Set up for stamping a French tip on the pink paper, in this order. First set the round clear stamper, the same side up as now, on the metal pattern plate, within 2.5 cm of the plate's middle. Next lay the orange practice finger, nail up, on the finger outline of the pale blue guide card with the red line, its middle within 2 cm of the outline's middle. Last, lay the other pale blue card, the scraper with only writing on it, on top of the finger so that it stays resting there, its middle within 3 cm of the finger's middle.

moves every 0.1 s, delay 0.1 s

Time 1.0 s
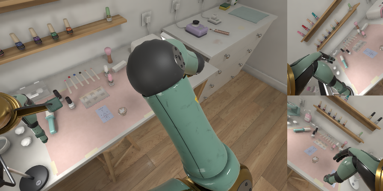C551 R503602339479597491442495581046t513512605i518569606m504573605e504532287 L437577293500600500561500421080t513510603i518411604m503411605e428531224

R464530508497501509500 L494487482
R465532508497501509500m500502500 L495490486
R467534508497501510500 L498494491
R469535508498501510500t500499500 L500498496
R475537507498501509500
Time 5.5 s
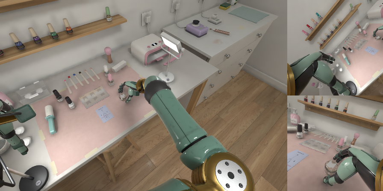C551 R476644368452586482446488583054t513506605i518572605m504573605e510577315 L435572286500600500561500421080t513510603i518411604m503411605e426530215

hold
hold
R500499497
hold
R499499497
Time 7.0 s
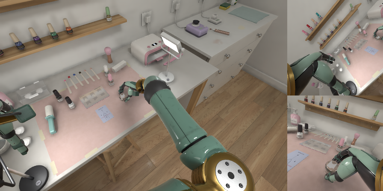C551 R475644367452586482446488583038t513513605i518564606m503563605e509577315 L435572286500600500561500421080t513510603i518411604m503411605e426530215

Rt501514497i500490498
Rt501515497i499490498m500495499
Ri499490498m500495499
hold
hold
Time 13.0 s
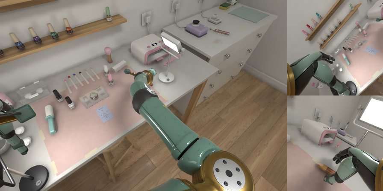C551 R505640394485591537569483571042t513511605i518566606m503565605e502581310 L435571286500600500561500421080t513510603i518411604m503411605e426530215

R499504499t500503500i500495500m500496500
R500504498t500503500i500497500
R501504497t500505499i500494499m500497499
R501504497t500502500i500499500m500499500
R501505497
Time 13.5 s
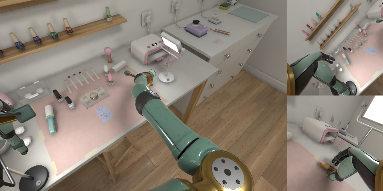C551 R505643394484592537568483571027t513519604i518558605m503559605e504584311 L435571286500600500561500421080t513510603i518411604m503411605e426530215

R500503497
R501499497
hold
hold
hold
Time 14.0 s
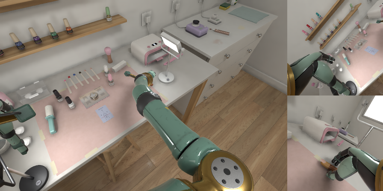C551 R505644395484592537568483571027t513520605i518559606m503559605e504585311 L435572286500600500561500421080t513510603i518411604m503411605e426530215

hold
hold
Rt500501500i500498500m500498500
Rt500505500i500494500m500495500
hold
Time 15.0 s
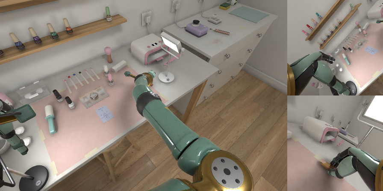C551 R505644395484592537568483571011t513526605i518550606m503551606e504585311 L435571286500600500561500421080t513510603i518411604m503411605e426530215

Rt500505498i500496498m500499499
Rt500509497i499494498m501499499
R501499497t500510497i499495498
Rm500497499
Ri500494498
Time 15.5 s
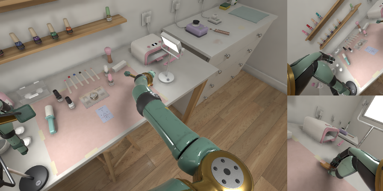C551 R505644395484591537568483571009t513527605i517548606m504550606e504585311 L435572286500600500561500421080t513510603i518411604m503411605e426530215

Rt501508498
hold
hold
hold
hold
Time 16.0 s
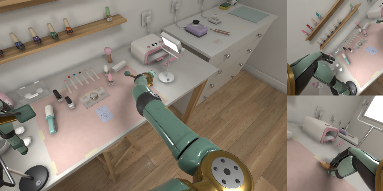C551 R505644395484591537568483571009t513527605i518548606m503550606e504585311 L435571286500600500561500421080t513510603i518411604m503411605e426530215

R501498496
hold
R501499497
hold
hold
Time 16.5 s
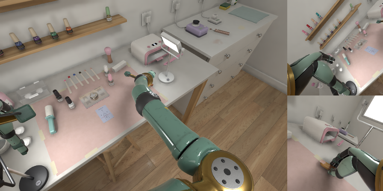C551 R505644394484592537568483571009t513527605i518548606m503550606e504585311 L435572286500600500561500421080t513510603i518411604m503411605e426530215

R500492497
R498487494
R490486485
R481487475500502500500
R475489467500503500500
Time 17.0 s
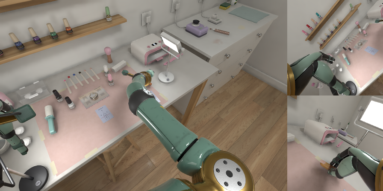C551 R501639390484591537568483571009t513527605i518548606m503550606e499580308 L435571286500600500561500421080t513510603i518411604m503411605e426530215

R471492463500503500500
R474496467500503500500
R479499472500503500500e487496482 Le499501502
R481500474499503500500e494487491 Le499501501
R477499471499503500500e499480496
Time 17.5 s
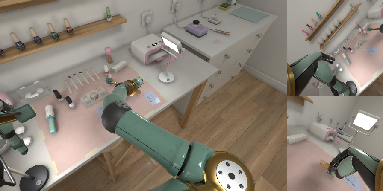C551 R488637374486591539572483567009t513527605i518548606m503550606e486574294 L435572286500600500561500421080t513510603i518411604m503411605e426530215

R471499466500503500500e500481497
R468499463500503500500e500486496
R468500462500504501500e501492499
R468501462500504501500e500499499
R469503462500503501500e497507499
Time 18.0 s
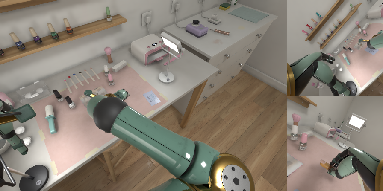C551 R471637355489591540576482562009t513527605i518548606m503550606e485565290 L435572286500600500561500421080t513510603i518411604m503411605e426530215

R472506466499503500500t502509498m501497498e498514501
R477509471499503500500e498521503
R485510479499502501500e498520502
R493509489499501501500e499516501
R498509495e500515503
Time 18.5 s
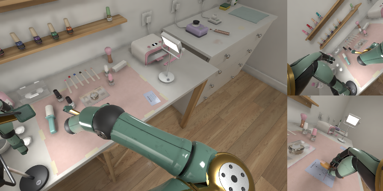C551 R458640341491591540579482558009t514527605i518548606m504550605e483571289 L435572286500600500561500421080t513510603i518411604m503411605e427530215

R501508498e501513504
R503505499e500509503
Re500505502
hold
hold
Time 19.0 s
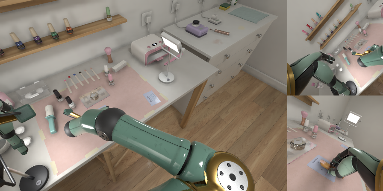C551 R458643340491591540579483558009t514527605i518548606m504550605e484574290 L435572286500600500561500421080t513510603i518411604m503411605e426530215

hold
hold
R503500501
R503500502
hold
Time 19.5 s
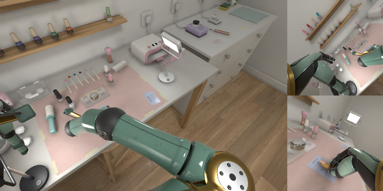C551 R458644340491591540579483558009t514527605i518548606m504550605e484574290 L435572286500600500561500421080t513510603i518411604m503411605e426530215

hold
Rt501507498i499496499
R502499499t500503499i500498499m500499499
R502498499t500499500i500501500m500501500e502503504
Rt500498500i500502500m500502500e503503505
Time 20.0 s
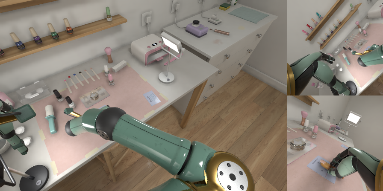C551 R458643341490591540579483559010t514526605i518549606m504550605e484574291 L435572286500600500561500421080t513510603i518411604m503411605e426530215

R503498500t500497500i500503500m500503500
R502497500t500496500i500504500m500504500
R502492499t500491500i500511500m500510501
R504487500t500484500i500518500m500515501
R512482505498501500500i500516499m500515500e508483511
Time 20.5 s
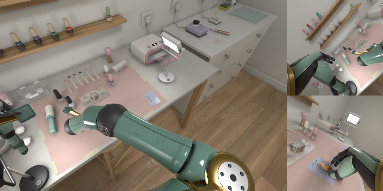C551 R458641341490591540579483558025t513519605i518557606m504558606e485572292 L435572286500600500561500421080t513510603i518411604m503411605e426530215

R522480511496502499500t499492499
R534484517493503499500
R542490522491504499500i500501500
R545494524490504499500
R545496524490503498500
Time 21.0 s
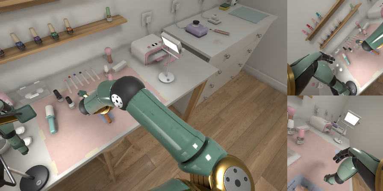C551 R472634348493595531582488556049t513509604i518570605m504570605e493560300 L435572286500600500561500421080t513510603i518411604m503411605e426530215

R545498523491503498500
R545500523491503498500e530502522
R545502523491503498500e531507521
R544505523491503499500
R540511521492503499500
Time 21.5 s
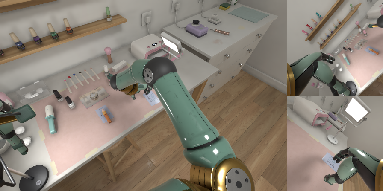C551 R498633362497599511585497553049t513509604i518570605m504570605e509556311 L435572286500600500561500421080t513510603i518411604m503411605e426530215

R533516517493502499500
R519517509496501499500
R507515502
R501508499
R500502498
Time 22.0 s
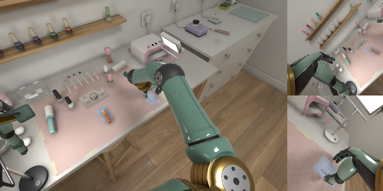C551 R510642368498600501586501551049t513509604i518570605m504571605e516565316 L435571286500600500561500421080t513510603i518411604m503411605e426530215

hold
hold
R500499498
hold
R499499497
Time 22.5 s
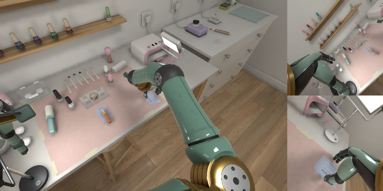C551 R510642368498600502586501551049t513509604i518570605m504571605e516565316 L435571286500600500561500421080t513510603i518411604m503411605e426530215

R498499496
hold
hold
hold
R501503499
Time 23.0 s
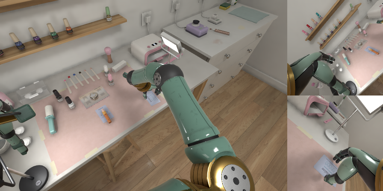C551 R509642368498600502586501551049t513509604i518570605m504571605e516565316 L435571286500600500561500421080t513510603i518411604m503411605e426530215

R502510499
R502511499499499500500
R501507499
R500504498
hold
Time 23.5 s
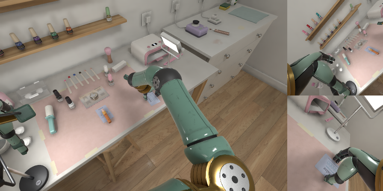C551 R510645369498600501586501551048t513509604i518570605m504570605e515568317 L435571286500600500561500421080t513510603i518411604m503411605e426530215

hold
hold
Ri499499500
R500504498500500501500m500500501
R500505498
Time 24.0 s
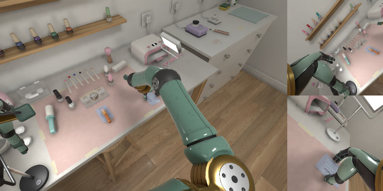C550 R510645369499600502586500551049t512509604i518570605m504570604e515569318 L435572286500600500561500421080t513510603i518411604m503411605e426530216

R500505498500500500500m500500502
hold
Rt500499501
R501505499
hold
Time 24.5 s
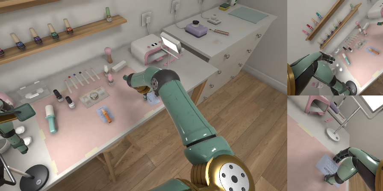C550 R510645369500600503586499551048t513509604i517570605m504571605e514569318 L434572286500600500561500421080t513510603i518411604m503411605e426530217

Rt500508500i501491500m500492500
Rt500501500i501499500m500499500
Rt500506499i500497500m500497499
Rt501507499i500498500m500496500
R501506499499500500500m500496500
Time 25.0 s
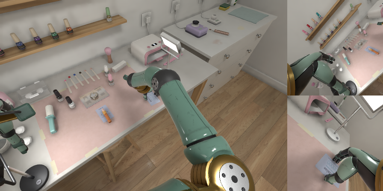C550 R509645369499600502586500552045t512510604i518566605m503569605e515569318 L434572286500600500561500421080t513510603i518411604m503411605e426530217

R501506499t501507500i500497500m500496500
Rt501507500i500497500m500496500
hold
hold
hold
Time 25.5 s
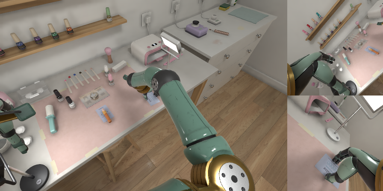C550 R509645370499600502586500552040t512513604i518564605m503566605e515570318 L434572287500600500561500421080t513510603i518411604m503411605e426530217

R502504499
R502502499t500505500
R501499499t500504500i500498500
R501495498i500499500
R502491498
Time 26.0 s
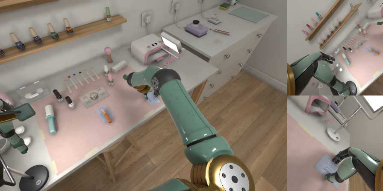C551 R510645369499600501586500552039t512513605i518564605m503566605e515569317 L435572286500600500561500421080t513510603i518411604m503411605e426530216

R502489497t501503500
Rm500499500
R500497497
hold
hold
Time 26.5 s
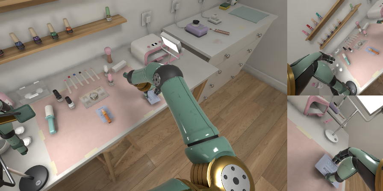C551 R510642368499600501586500551039t513513605i518564606m503566605e515565316 L435571286500600500561500421080t513510603i518411604m503411605e426530215

hold
R500499498
R500496498500499500500
R500491498500496500500
R498488497500491500500
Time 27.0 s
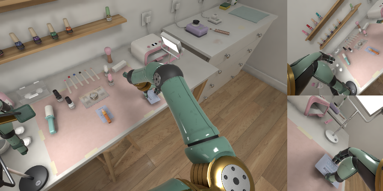C551 R510641368499600501585500553039t513513605i518564606m503566605e516565316 L435571286500600500561500421080t513510603i518411604m503411605e426530215

R494485494500487500500
R489486491500484500500
R483489489500482500500
R478491488500481500500
R476494486500481500500e496491495
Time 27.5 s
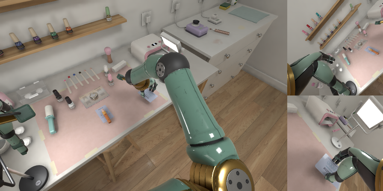C551 R503634365499600501567500574039t513513605i518564606m503566605e516555314 L435571286500600500561500421080t513510603i518411604m503411605e426530215

R475496485500481501500
R474497485500481501500
R473497484500481500500
R473498484500481500500
R472499484500481501500
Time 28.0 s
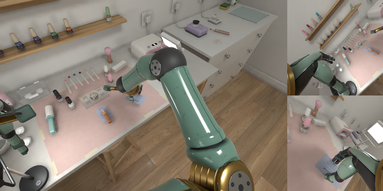C551 R489632357499600501535500593039t513513605i518564606m503566605e513550310 L435572286500600500561500421080t513510603i518411604m503411605e426530215

R472499484500481501500e493501497
R472500484500481500500
R473501484500482500500
R473501484499481501500
R474501485499481501500
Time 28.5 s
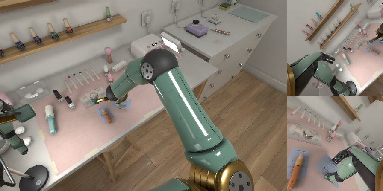C551 R473632349499600500500500600039t513513605i518564606m503566605e508548307 L435572286500600500561500421080t513510603i518411604m503411605e426530215

R475502486500481501500
R477504486500481500500
R479505487500481500500
R480506489500481501500
R485508491500483501500
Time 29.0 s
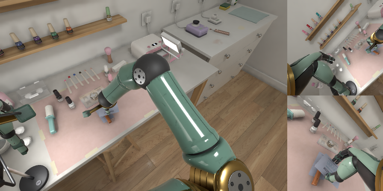C551 R461634343499600499467501595039t513513605i518564606m503566605e504550305 L435572286500600500561500421080t513510603i518411604m503411605e426530215

R493510494500486500500
R498509497500490500500
R500507498500493501500
R501504498500496501500
R502502498
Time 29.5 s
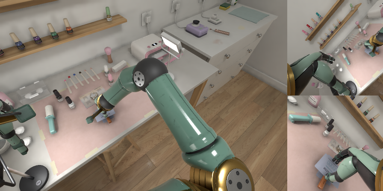C551 R456639341498600498445501584039t513513605i518564606m503566605e504554307 L435572286500600500561500421080t513510603i518411604m503411605e426530215

hold
hold
hold
R502501499
R503501499
